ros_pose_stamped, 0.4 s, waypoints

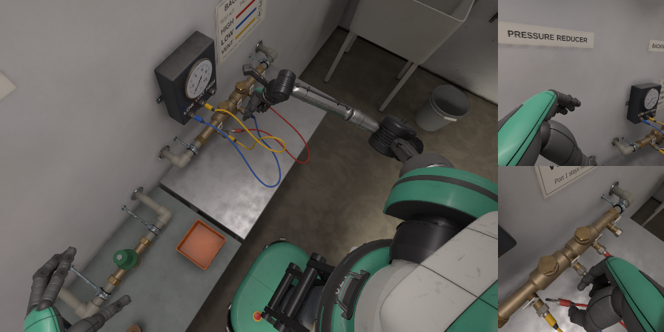R 530 -356 205, 22 50 -84, 37 -84 -40, 15, tips 15 26 124, 15 69 126, 7 44 74, -10 40 66, -21 39 59. L 458 224 488, 21 -73 -65, -91 9 -40, 96, tips 15 12 123, 21 -106 124, 4 -106 125, -13 -107 122, -28 -104 102. Base. Camera 273 119 990, 17 -37 -91, -83 -55 7
right_pose: {position: {x: 0.5303, y: -0.3557, z: 0.2051}, orientation: {x: -0.945, y: -0.158, z: -0.159, w: 0.238}}
right_gripper: {position: 0.0153}
right_thumb: {thumb_x: 0.0148, thumb_y: 0.0258, thumb_z: 0.1241}
right_index: {index_x: 0.0151, index_y: 0.0686, index_z: 0.1256}
right_middle: {middle_x: 0.0066, middle_y: 0.0436, middle_z: 0.0738}
right_ring: {ring_x: -0.0099, ring_y: 0.0403, ring_z: 0.0656}
right_little: {little_x: -0.0210, little_y: 0.0391, little_z: 0.0592}
left_pose: {position: {x: 0.4580, y: 0.2235, z: 0.4881}, orientation: {x: 0.548, y: -0.724, z: 0.391, w: 0.150}}
left_gripper: {position: 0.0960}
left_thumb: {thumb_x: 0.0150, thumb_y: 0.0120, thumb_z: 0.1231}
left_index: {index_x: 0.0211, index_y: -0.1056, index_z: 0.1242}
left_middle: {middle_x: 0.0040, middle_y: -0.1062, middle_z: 0.1253}
left_ring: {ring_x: -0.0126, ring_y: -0.1069, ring_z: 0.1215}
left_little: {little_x: -0.0281, little_y: -0.1044, little_z: 0.1022}
base: {forward: 0.0000, left: 0.0000, turn_left: 0.000}

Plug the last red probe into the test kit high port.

right_pose: {position: {x: 0.5308, y: -0.3471, z: 0.1495}, orientation: {x: -0.932, y: -0.248, z: -0.130, w: 0.229}}
right_thumb: {thumb_x: 0.0148, thumb_y: 0.0251, thumb_z: 0.1239}
right_index: {index_x: 0.0152, index_y: 0.0690, index_z: 0.1259}
right_middle: {middle_x: 0.0066, middle_y: 0.0436, middle_z: 0.0737}
right_ring: {ring_x: -0.0101, ring_y: 0.0408, ring_z: 0.0652}
right_little: {little_x: -0.0214, little_y: 0.0390, little_z: 0.0589}
base: {forward: 0.0001, left: 0.0000, turn_left: 0.000}
